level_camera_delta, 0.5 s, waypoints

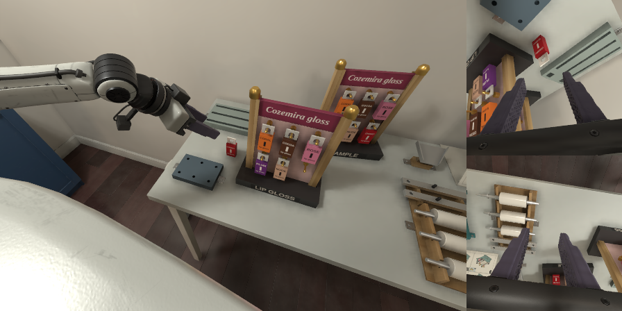R 413 244 83, 9 97 24, -94 0 34, 46. L -70 373 432, 48 76 43, -55 -12 82, 58. Base. Head 28 49. Camera 559, 0 75 66, 100 0 0

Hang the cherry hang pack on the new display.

R500500500 L558470551515435473500 B500500500
